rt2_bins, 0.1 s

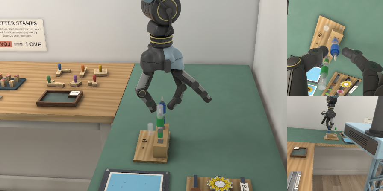R 696 152 126, 1 0 -100, 99 15 1, 29, tips 0 -27 176, 30 125 157, 0 25 178, -30 124 157. Camera 572 -835 630, 7 90 -43, 100 -9 -3

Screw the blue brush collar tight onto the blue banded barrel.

0 128 128 128 128 128 128 206 128 128 128 128 128 128 128 128 128 128 128 128
